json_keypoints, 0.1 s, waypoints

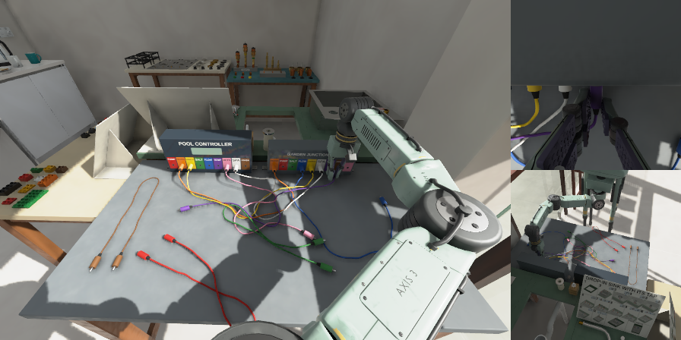R 797 -274 51, 3 0 -100, 0 -100 0, 13. Base. Camera 241 2 515, 77 2 -63, 2 -100 0
{"arm": {"points": [793.7, -273.2, 170.7, 797.4, -257.3, 50.7, 797.3, -289.8, 50.8]}, "base": [0.0, 0.0, 0.000]}

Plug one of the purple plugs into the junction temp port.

{"arm": {"points": [795.2, -273.0, 170.8, 798.9, -263.3, 50.8, 798.9, -283.3, 50.9]}, "base": [0.3, 0.1, 0.000]}
